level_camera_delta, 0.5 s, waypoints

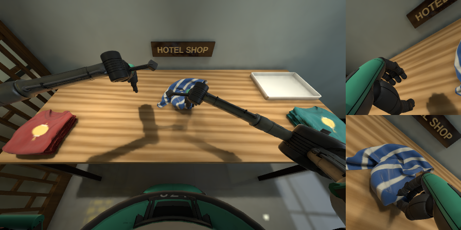R 81 465 412, 0 100 4, 8 -4 100, 0, tips 18 47 122, 26 57 126, 5 54 126, -13 49 122, -27 50 110. L -173 341 430, -4 98 19, 23 20 -95, 45, tips 15 -17 125, 21 -77 125, 4 -77 126, -12 -77 122, -28 -80 109. Base. Head 0 48. Camera 1327, 0 80 60, 100 0 0

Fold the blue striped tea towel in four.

R541496506500497500500t501522488i494481492m499493496r500500500l500500500 L534538506494489498501t500500500i500500500m500500500r500500500l500500500 B500500500
